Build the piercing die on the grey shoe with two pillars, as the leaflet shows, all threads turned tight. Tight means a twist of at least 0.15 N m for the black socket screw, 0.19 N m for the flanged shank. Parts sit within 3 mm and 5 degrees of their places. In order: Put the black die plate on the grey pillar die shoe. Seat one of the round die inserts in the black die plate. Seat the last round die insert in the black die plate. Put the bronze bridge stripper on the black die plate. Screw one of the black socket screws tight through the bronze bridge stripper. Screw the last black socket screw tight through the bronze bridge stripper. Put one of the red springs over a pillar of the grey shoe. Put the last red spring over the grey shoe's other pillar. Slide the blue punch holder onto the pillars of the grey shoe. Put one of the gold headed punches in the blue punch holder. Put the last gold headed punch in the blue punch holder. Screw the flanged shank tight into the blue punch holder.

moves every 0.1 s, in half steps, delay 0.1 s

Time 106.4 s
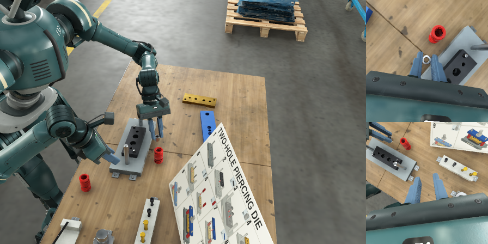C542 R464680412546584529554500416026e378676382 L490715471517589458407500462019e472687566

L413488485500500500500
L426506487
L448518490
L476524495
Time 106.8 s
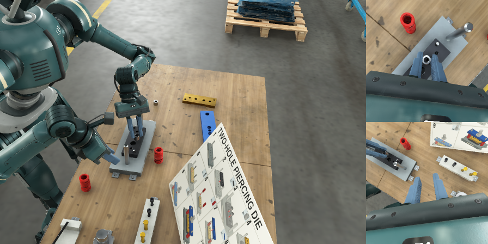C542 R464680412546584529554500416026e378676382 L472714468517589458407500462019e471689562

L492516498
hold
L500500500
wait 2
L500506500
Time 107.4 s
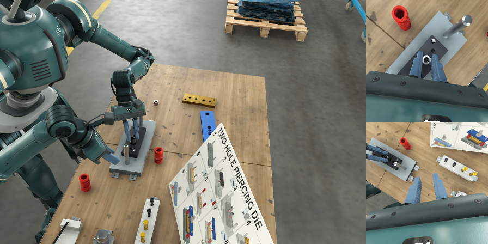C542 R464680412546584529554500416026e378676382 L470717467517589458407500462019e470691561

L498510501
L498510501498500501500
L500508500
L500506500
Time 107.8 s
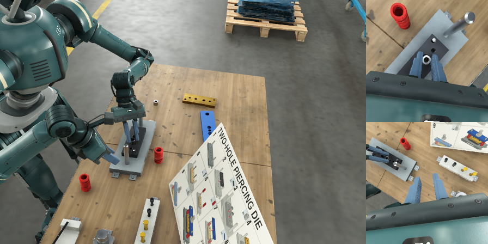C542 R464680412546584529554500416026e378676382 L470718467517589458407499462019e469692562

L501506502
L498506501
L498508501
L499510498
L499512498
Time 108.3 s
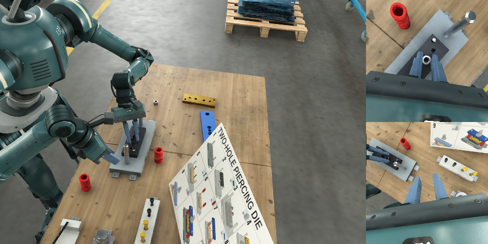C542 R464680412546584529554500416026e378676382 L470719467517589457407499462019e469692562

L500514500
L500514500
L500516500
L500520500
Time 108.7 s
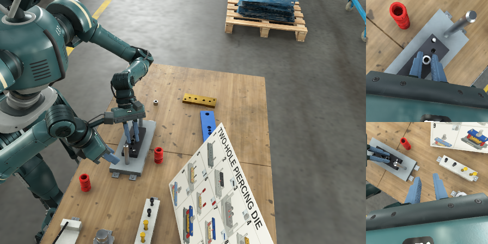C542 R464680412546584529554500416026e378676382 L470719467517589457407499462019e469693563

L500524500
L500526500
hold
L499522503
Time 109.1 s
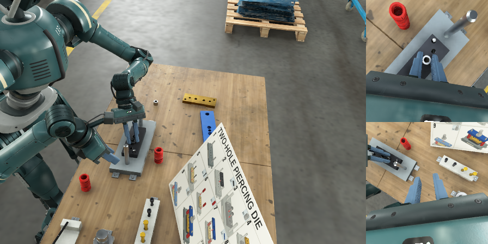C542 R464680412546584529554500416026e378676382 L470720467517588456407500463019e469693563

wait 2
L501510502503500501510
L500502500503500501508
L500494500515500505500
L500492504533500513500
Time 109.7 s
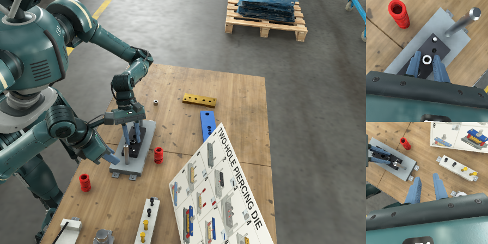C542 R464680412546584529554500416026e378676381 L470721467517589457407500463027e469693563

L499492505541500516500
L499492505541500516500
L497492506541500516500e514456437
L496492505536500514500e516446447
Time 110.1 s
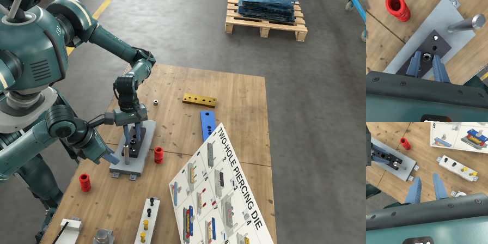C542 R464680412546584529554500416026e378676381 L470719468507598483407500462027e472687550

L499494503521500509500e511462471
hold
hold
hold
